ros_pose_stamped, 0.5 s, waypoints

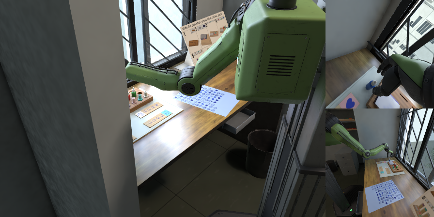R 659 -273 847, 0 0 -100, 95 -30 0, 44, tips 14 17 125, 24 76 126, 6 76 125, -10 40 66. Base. Camera 215 737 1552, 14 -81 -57, -99 -16 -2
pose: {position: {x: 0.6589, y: -0.2733, z: 0.8468}, orientation: {x: 0.807, y: 0.590, z: 0.001, w: 0.001}}
gripper: {position: 0.0439}
thumb: {thumb_x: 0.0144, thumb_y: 0.0173, thumb_z: 0.1247}
index: {index_x: 0.0240, index_y: 0.0760, index_z: 0.1255}
middle: {middle_x: 0.0064, middle_y: 0.0764, middle_z: 0.1250}
ring: {ring_x: -0.0099, ring_y: 0.0400, ring_z: 0.0656}
base: {forward: 0.0000, left: 0.0000, turn_left: 0.000}

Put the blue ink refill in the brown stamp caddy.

pose: {position: {x: 0.6586, y: -0.2746, z: 0.7997}, orientation: {x: 0.805, y: 0.593, z: 0.001, w: 0.001}}
gripper: {position: 0.0441}
thumb: {thumb_x: 0.0145, thumb_y: 0.0170, thumb_z: 0.1247}
middle: {middle_x: 0.0063, middle_y: 0.0764, middle_z: 0.1250}
ring: {ring_x: -0.0099, ring_y: 0.0400, ring_z: 0.0657}
